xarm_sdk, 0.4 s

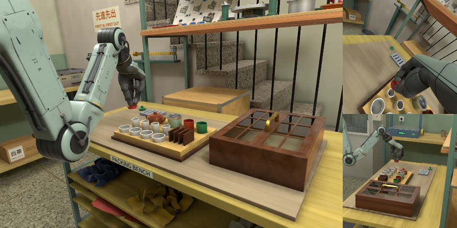R 538 87 144, 0 1 -100, 98 20 0, 3, tips 19 43 148, 31 66 150, 7 63 149, -13 51 68. Base. Camera -151 -499 351, 82 49 -29, 50 -87 -5
arm.set_servo_cartesian([537.5, 86.9, 143.8, 179.9, -0.3, 101.5])
arm.set_gripper_position(23)
arm.move_thumb(18.6, 42.5, 148.2)
arm.move_index(30.9, 66.4, 149.8)
arm.move_middle(7.5, 63.2, 148.9)
arm.move_ring(-13.3, 51.0, 67.7)
base.move(0.0, 0.0, 0.0)

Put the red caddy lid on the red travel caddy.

arm.set_servo_cartesian([557.5, -11.3, 143.0, 179.9, 0.2, 92.6])
arm.set_gripper_position(0)
arm.move_thumb(20.2, 50.2, 146.1)
arm.move_index(29.4, 60.1, 147.6)
arm.move_middle(7.4, 61.2, 148.4)
arm.move_ring(-13.3, 50.5, 67.8)
